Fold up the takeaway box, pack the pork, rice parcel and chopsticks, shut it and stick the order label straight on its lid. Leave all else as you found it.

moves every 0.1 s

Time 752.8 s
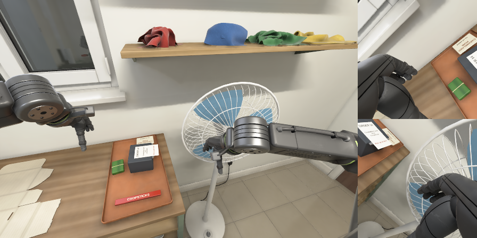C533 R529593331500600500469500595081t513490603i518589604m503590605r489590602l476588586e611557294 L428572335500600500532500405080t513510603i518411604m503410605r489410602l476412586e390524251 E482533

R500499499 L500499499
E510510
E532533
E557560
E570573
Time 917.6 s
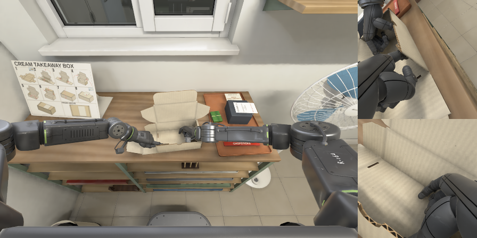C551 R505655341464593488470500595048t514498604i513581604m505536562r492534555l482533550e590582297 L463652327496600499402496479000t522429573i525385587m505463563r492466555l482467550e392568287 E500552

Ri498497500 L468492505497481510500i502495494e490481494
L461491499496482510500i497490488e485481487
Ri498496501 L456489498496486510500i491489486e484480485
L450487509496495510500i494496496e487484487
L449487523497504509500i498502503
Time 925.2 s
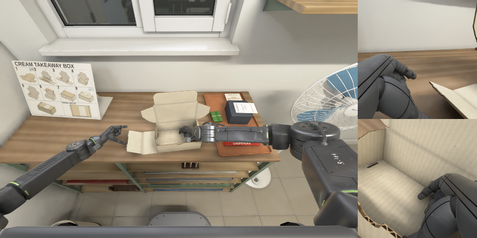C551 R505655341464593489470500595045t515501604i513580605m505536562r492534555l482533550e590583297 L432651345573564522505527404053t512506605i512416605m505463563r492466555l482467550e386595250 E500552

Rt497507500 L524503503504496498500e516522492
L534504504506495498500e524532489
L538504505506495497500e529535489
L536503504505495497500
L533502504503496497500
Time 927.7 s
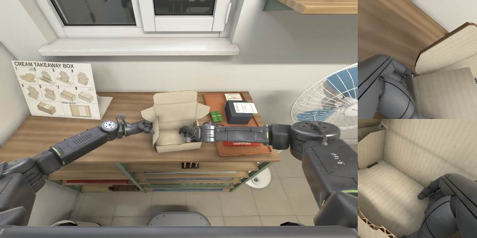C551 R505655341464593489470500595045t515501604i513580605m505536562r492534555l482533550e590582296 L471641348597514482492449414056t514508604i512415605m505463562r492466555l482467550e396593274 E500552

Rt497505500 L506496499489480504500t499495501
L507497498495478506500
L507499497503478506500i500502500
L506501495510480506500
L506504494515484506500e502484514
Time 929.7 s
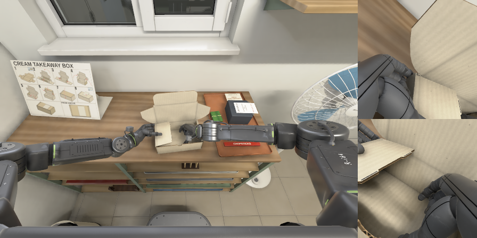C552 R505648339462592491471498596040t512506605i511579605m505536562r492534555l482533550e594580294 L475642346595522523531462413054t513508604i512418606m505463562r492466555l482467550e393582279 E500552

R499447485510507513500t501493499e525501480 Lt494497500i500501500
R496459484510511514500 Li501501500
R492474485509515514500t500497500 Lt495496500i501500500
R489486485508517513500t500498500
R486494485508519513500 Lt496496501i500499500
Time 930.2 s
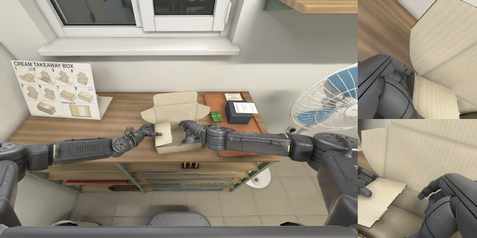C552 R503633335447584508487482597048t513498604i512581605m505536562r492534555l482533550e600586286 L475641346595522523530462413054t511507604i513418606m505463562r492466555l482467550e392582279 E500552

R484498485507520513500 Lt496496501i500499500
R484501485507521513500 Lt497495501i500499500
R484501485507521512500e476541481
R484502485507521512500e473539481 Lt497495501
R485503486508521511500e470537480 Lt497495501
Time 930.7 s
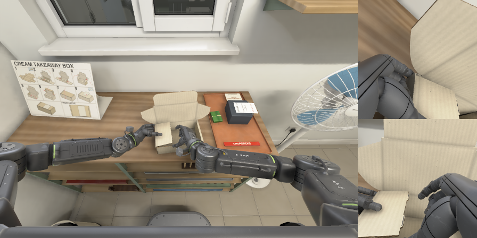C552 R496632330440573531517473595048t513498604i512581605m505536562r492534555l482533550e593602279 L475641346595522523530462413054t511507604i513416605m505463562r492466555l482467550e392582280 E500552

R486505486510521511500e467539475
R488509488512520509500e466539469 Lt498494501
R490513489515518506500e465538463 Li500500499
R491514494515516504500e465534464 Li500500499
R491514501514513502500e465528468 Lt498494501i500500499
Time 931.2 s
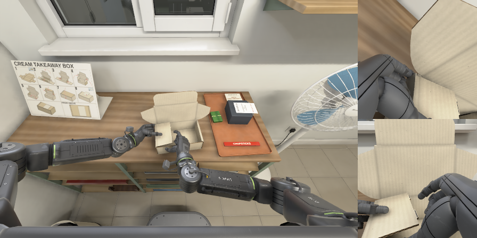C552 R492636327444560557543462582048t513498604i512581605m505536562r492534555l482533550e580617267 L475642346595522523530462413053t512506604i513416606m505463562r492466555l482467550e393582280 E500552

R492511504511510501500e472519477 Li500500499
Re482511487 Li500500498
R498504501 Li500498498
Li500497498
Rt500502500 Li499498500
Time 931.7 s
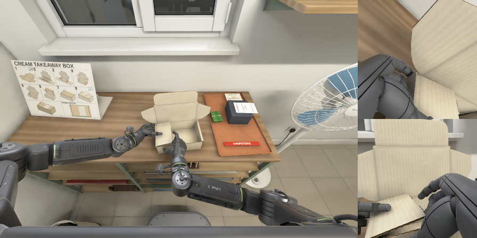C551 R490638329448553567550455574049t513497604i512581605m505536562r492534555l482533550e573621261 L475642347595522523530462413051t513503605i513416604m505463562r492466555l482467550e393582280 E500552

Li500500501
Lt497498500i500502501
hold
L501500499500501502500t496499500
L502501499499504508500
R500499500500498499500t500502500 L503501499499507513500t496500499
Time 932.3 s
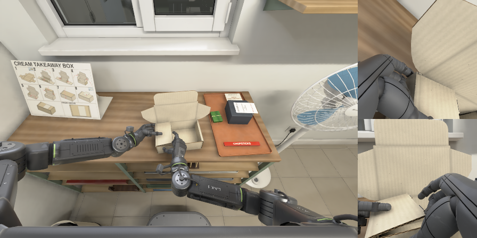C552 R490638329449553567550455574049t513497604i512581605m505536562r492534555l482533550e573621261 L475642346594524522530462413051t513503605i513416605m505463562r492466555l482467550e393581280 E500552

R498499501500492498500 L502501499499507512500
R496499502500485496500 Lt496501499
R495499503500480495500 L501500498500502504500t495502499
R494498503499478494500
R494500504496477495500 Lt494503499
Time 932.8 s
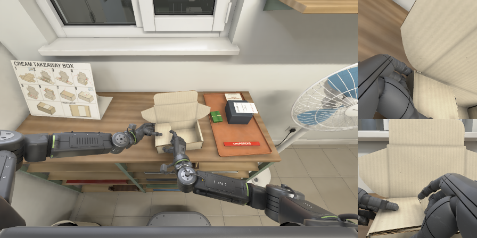C552 R488638329440556557534453582047t512499604i512581605m505536562r492534555l482533550e578618265 L475642346592534517529464411051t514503604i513416605m505463562r492466555l482467550e393575284 E500552

R494501504491479496500e520479525
R495502504486483498500 Li500501501
R497503505482487499500t501500500 L501500499t494502499
R498505504479491500500
R499506504477494501500t500499500 Lt495500500
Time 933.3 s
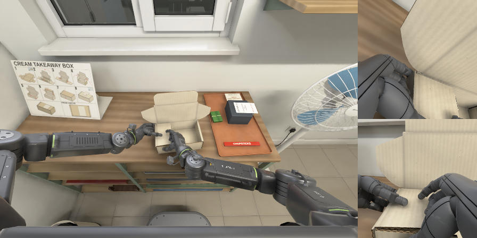C552 R486640330432566531513469594048t513498604i512581605m505536562r492534555l482533550e585611274 L475642346592535517529464411055t512506604i513415605m505463562r492466555l482467550e393575284 E500552

R499506504476495501500 Lt496499500i500503501
R500507503476496501500r500500501e503478525
R500507503476495502500 Lt499498500
R499508502476494503500 L501499499500501501500t502499501
R499508501476493504500 L502499499499502503500t503500501
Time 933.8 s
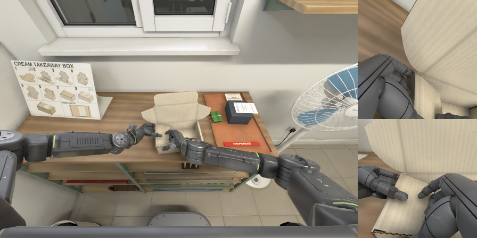C552 R485643331429570504507501600049t513498604i513581605m505536562r492534556l482533550e586603282 L476643346592535516529465411053t509505604i513416605m505463562r492466555l482467550e394576284 E500552

R498508500477492504500 L501499499499504506500i499503500
R498508499478490505500 L502500500498505508500t502500500
R497508498478489505500i499498500 L501500500498506509500
R496507498478488505500 L501499501498506509500
R497506498480489504500e489462532 L501499501498506509500i500498500
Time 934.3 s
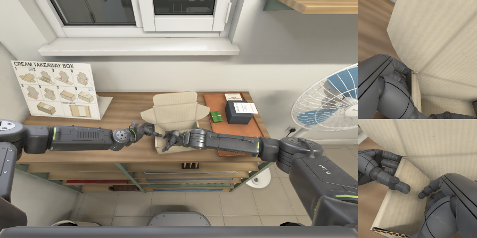C552 R484647330426562474492531595049t513497604i512582604m505536562r492534556l482533550e585593292 L476643346589544510527465410051t512505605i512418605m505463562r492466555l482467550e395570289 E500552

R498503500486493503500i500498500e490470525
L500499500499503504500
Ri500498501 Li501500500
Rt498501500
Ri501498501
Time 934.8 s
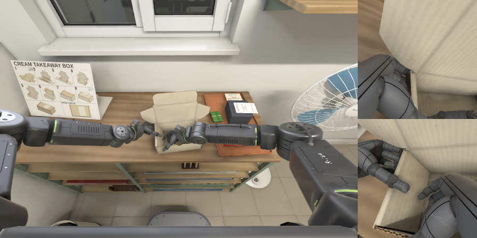C552 R483647329426556462486542590049t514497604i512581605m505536562r492534556l482533550e584586297 L476643346587549505525465410053t513505605i513416605m505463562r492466555l482467550e397565291 E500552

Rt498502500i501499500
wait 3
L501499498
hold
Li500501500
Lm500501501
hold
hold
R498501497498492501500t498501500 L500501499501500500500i499501501
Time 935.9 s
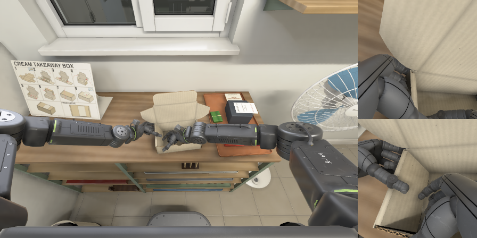C552 R483647329427556462486542590048t513498604i512581604m505536562r492534556l482533550e584586297 L476643346587549505525465410052t513505605i513416605m505464563r492466555l482467550e397565291 E500552

R497502497496485502500e485482516 L500503499502499500500
R495502499496480503500i501499501 L500505499502499501500
R493502499495478504500 L500506499502499501500i500503501m500499500
R490502497494476505500 L501506499502500501500
R488503494493474506500t496502500 L501506499502500500500i500504501m500499502
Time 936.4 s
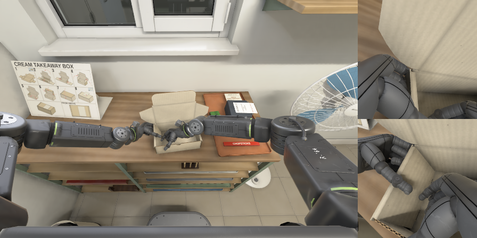C551 R482647330437552443464546581050t516496604i510580605m505536562r492534556l482533550e578583301 L474644346586550508526469409053t513505605i513415605m505464560r492466555l482467550e396567291 E500552

R487503492493473506500t494503500i504499500
R486504491493474506500
R490502494495481505500t493504500i505502500
Rt494505501i506503501 Lm500499504
R496502496498494503500 Lt495498500m500499504
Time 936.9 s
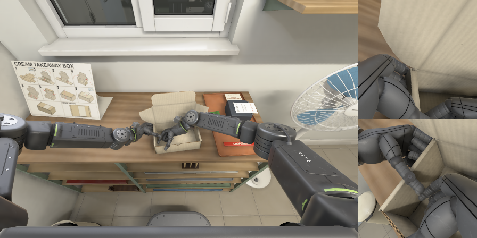C551 R481647328451546426444549567051t517494603i511579605m505536562r492534556l482533550e570590301 L474645346586550508526469409054t516507604i513417606m505464560r492466555l482467550e396568291 E500552

Ri506503501 Lm500499505
Rt494508501 Lt494498500i499502500
Ri507503500 Lt494498500
Rt494509501i508504500 L503503498501500500500m500499506
L503507498506500501500t493498500
Rt494508501 L503510497510500501500i499500500
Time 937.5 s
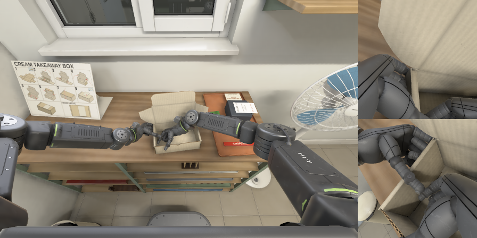C551 R481647328451545426444549567050t518496604i511580605m505536562r492534556l482533550e569590301 L474645346586550509527471408052t515506604i512418605m506464560r492466555l482467550e396568290 E500552

Rt494508501i509504500 L503511497509501501500t492498500m500499507
Rt494509501 Lt489497500
Lt485496500
Rt494509501 Li501500500m499498506
Rt494509501i509503500 Lt482495500
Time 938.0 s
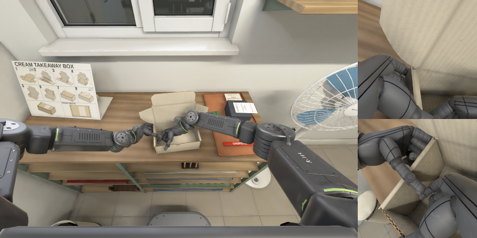C551 R481647329451545425444549567049t519497604i511580605m505536562r492534556l482533550e569590301 L474646347586550512527477407054t522507604i512417605m506464562r492466555l482467550e395571290 E500552

Rt494510501 Lt481495500i501499500
Ri510503500 Lt479494500
L504508498503500500500t478494500
L504510497508501501500t476493499
Rt494509501i510503500 L505512497512501501500t475491499
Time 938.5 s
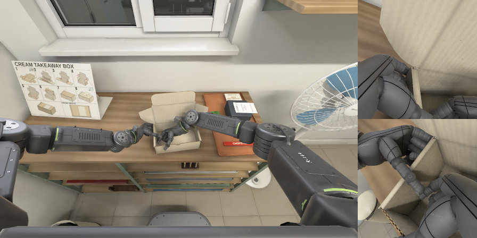C551 R481648329451545425444549566049t520497604i512581604m505536562r492534556l482533550e569590301 L474646347585551513527478406056t522509604i513416605m505464562r492466555l482467550e395571290 E500552

L505512497511501501500t473490499
Lt474491499
Ri511502501 Lt470491498
Ri511501501 L504512497m500499505
Li499501500
hold
R494501498500498503500 L504511497t469492497m500500505
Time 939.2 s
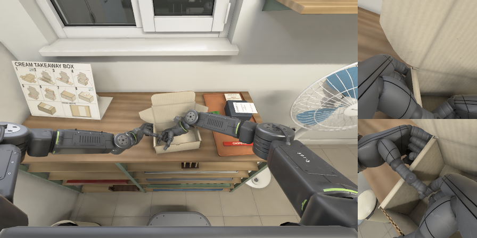C551 R481648329452545425444550566049t520498604i512582604m505536562r492534556l482533550e568590301 L474646347585551516528483405053t523506604i512416605m505463562r492466555l482467550e395573289 E500552

R496501498501504502500 L504506498498501499500
R499500498502510500500i512501501 L504500499492501498500t468493497
R502500498503516499500e523490499 L504494500487501496500
R504500497503518498500i509502500 L504489501486501496500t472495497i501501500
R506500497503520498500t494508501i507503499 L503490500490501496500t476495497m500500503
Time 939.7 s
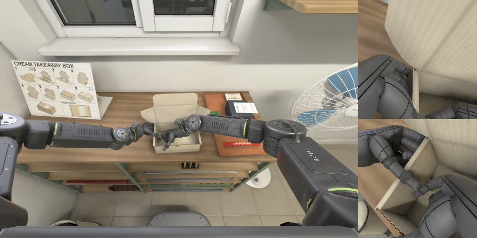C552 R482648328441549436458550576047t520498604i521580606m505536562r492534556l482533550e575587301 L475644346586550508527468409050t507503604i513416605m505463565r492466555l482467550e396567291 E500552

R507500497503519498500i504503499
R506500496502514499500t494508501i499502499 L501496499t487497498i500500501
Ri492500500 Lt490497498
R502500497t493506501i491499500 Lt494498499m500502500
Lt496498499m500501500
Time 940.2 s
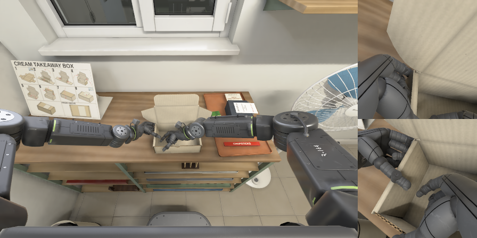C552 R483647328433551447471549583045t519501604i516582605m505536562r492534556l482533550e580580302 L475643346587549507527465410052t501504604i513414605m505463566r492466555l482467550e397565291 E500552

Ri495499500 Lt498498499i500503501
Rt493505501 Li500503501m500501498
R502501498501501500500 L501499499499501500500t506499501i500501501
R502497496504506498500t494505500e502489504 L500498502495501496500t509493502i500508502m500500497
R502492493506510496500t494505500e507489502 L499496506491501492500t509477502i501525503m500500497r500499498l500500498
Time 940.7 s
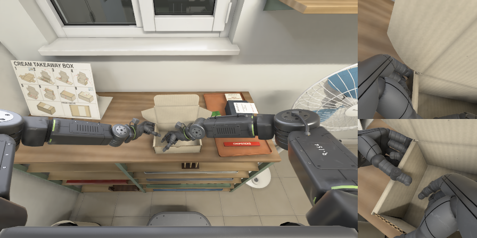C552 R483647327432554450475547584045t517501605i512581605m505536562r492534556l482533550e580579303 L475642346588547505525462411044t508498605i513418606m505464563r492466555l482467550e397565291 E500552

R501486490509514495500e515503492 L495494509487501488500t507463498i502539500m500500497r500500497l501500498
R501481490511517494500t496503500e518518484 L490493510484501487500t505469496i502533497m500500497
R503477494515516494500e517520483 L477493508486503489500t502481496i501519496m500500497r500500498l501499498e487515481
R506475499519511493500 L461492505490506493500t501496499i500505498m500500497r500500498e481520472
R509476502521503492500t501497500 L446492501498508498500t501503500i500499499m500500497r500500498l500500498
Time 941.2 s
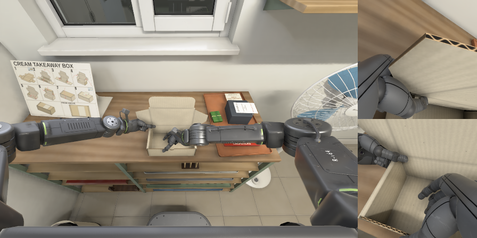C552 R484640325431567472494533594042t511504604i512581605m505536562r492534556l482533550e586582298 L468639350594534493514444418000t513467603i514452606m505464558r492466551l483466547e392569285 E500552

R511477503521497491500t501494500 L437491496507509503500t501507500i500495500r500500498l500500498
R512479504520492490500 L441487492513508507500t501509501i500491501m500500497r500500498
R513480503520490490500 L452483489516507511500t500511502i499489502r500500498l500500498
R515481503519489490500 L466478487517505514500t499530501i498472499m500500506r500500504l500501503
R517482503519490489500 L476475486517504516500m500500505
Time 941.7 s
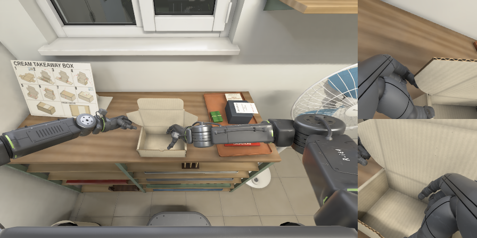C552 R490632328444581486487507599048t512499604i512581605m505536562r492534556l482533550e590578298 L447634346588547492512461409030t513490605i513430607m505464559r492467551l482467546e383570271 E500552

R523482503517490487500 L483473485516502516500t499519499m500500505
R528482503516490485500e515473500 L486473485516502516500m500499503r500500502l500500502
R537484502511491484500e519467498 L488474485515501515500r500500502
R544487502506494483500e523464495 L492476484514502513500l500500501
R551489501502496482500e523462492 L493476485514502512500l500500501
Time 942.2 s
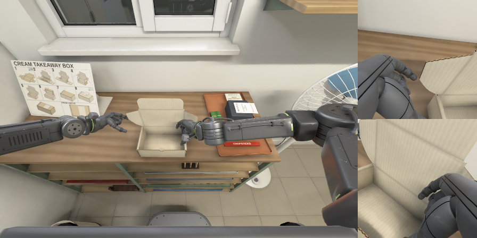C552 R503627329463593496475494597048t512498604i512581605m505536562r492534556l482533550e597568297 L441625342576565502516484403048t513502604i512419605m505463563r492466555l482468549e377555265 E500552

R558490501501497479500 L492476484514502513500
R557490500500497479500 L490477486514500514500
R541493499 L492482491511500511500
R523496499499499491500
hold
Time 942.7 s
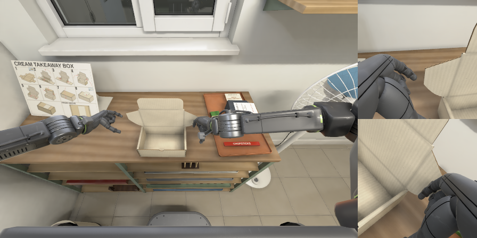C551 R521624330483598496472499596048t512498604i512581605m505536562r492534556l482533550e605557293 L438618338566574511516500401048t513502604i512419605m505463563r492466555l482468550e373556254 E500552

hold
hold
hold
hold
R500500498 L499499498 B501499500
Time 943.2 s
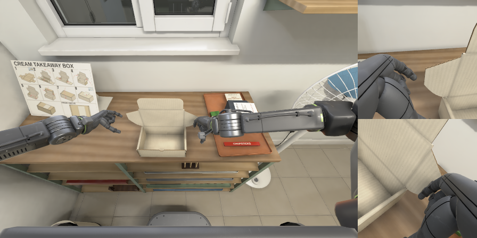C552 R521624330484599495472500596048t512498604i512581605m505536562r492534556l482533550e605556293 L438618338566574511516500401048t513502604i512419605m505463563r492466555l482468550e373556253 E500552

R498500497 L498500497 B502497500
R496500496 L496500496 B503495500
R494500495 L494500494 B504494500
R492499493 L492499492 B505493500
R490499491 L490499491 B507491500
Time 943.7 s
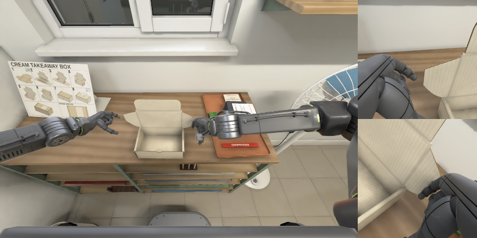C552 R519624328484599495472500596048t512498604i512581605m505536562r492534556l482533550e603557294 L435618336566574511516500401048t513502604i512419605m505463563r492466555l482468550e372555251 E500552

R488499490 L488499490 B508490500
R487500490 L487499490 B508489500
R485500488 L486500488 B508488500
R485500487 L485499487 B509488500
R484500486e486504510 L484499486 B509488501
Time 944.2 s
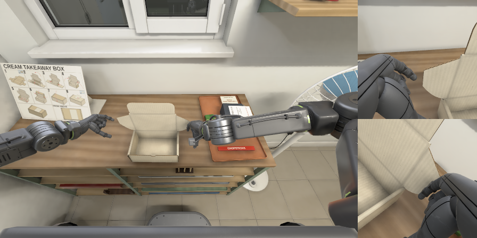C552 R513624324484599495472500596048t512498604i512581605m505536562r492534556l482533550e599559296 L429618332566574511516501401048t513502604i512419605m505463563r492466555l482468550e371555245 E500552

R483500487e486504510 L483500487 B509487501
R483499487e483502511 L483500487 B509487500
R484499487 L485499487 B509487500
R484499487 L485499487 B509488500
R485499487 L486499488 B509488500
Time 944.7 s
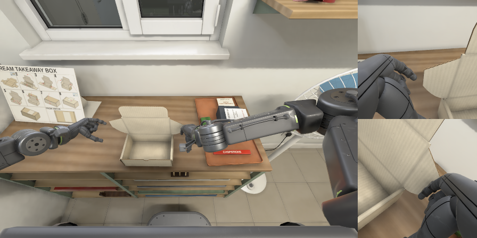C552 R506624319484599495472500596048t512498604i512581605m505536562r492534556l482533550e593560300 L422618327566574511516501401048t513502604i512419605m505463563r492466555l482468550e371555237 E500552

R486500488 L486499488 B508489500
R487500489 L487499490 B507490500
R489500490 L489499490 B506492500
R490499492 L490499492 B505493500
R492499493 L493499493 B503495500
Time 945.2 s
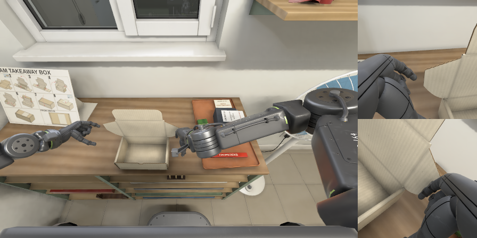C552 R501624316484599495472500596048t512498604i512581605m505536562r492534556l482533550e588562303 L417618324566574511516501401048t513502604i512419605m505463563r492466555l482468550e371555231 E500552

R494499495 L495499494 B502496500
R497500496
hold
L500499499
hold
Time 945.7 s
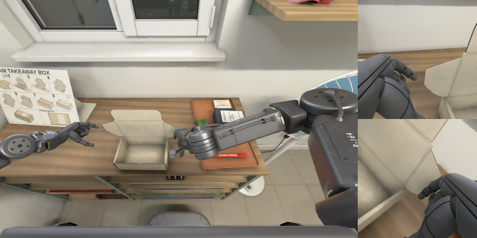C552 R500624315484599495472500596048t512498604i512581605m505536562r492534556l482533550e587562304 L416618323566574511516500401048t513502604i512419605m505463563r492466555l482468550e372555230 E500552

R501499499
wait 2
R520500500
R539500504
R548501517501502499500e543490475
R546503532502503498500e534487479
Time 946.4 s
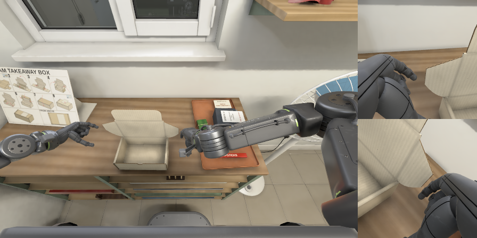C552 R509624316484599495472500596048t512498604i512581605m505536562r492534556l482533550e596561299 L416618323566574511516500401048t513502604i512419605m505463563r492466555l482468550e372555230 E500552

R538504545503505498500e521488486
R533504553503505497500
R530504556503506497500
R528503553503505497500
R521502538
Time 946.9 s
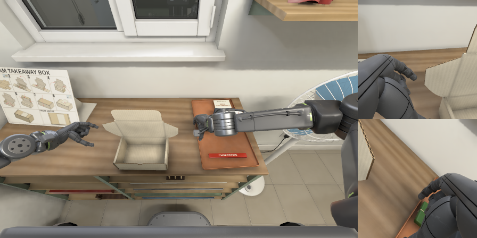C552 R522626336487599499478498598048t512498604i512581605m505536562r492534556l482533550e602557295 L416618323566574511516500401048t513502604i512419605m505463563r492466555l482468550e372555230 E500552

R513500521502502499500
hold
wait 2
R501500500
hold
Rt501496499i501505498m500501504
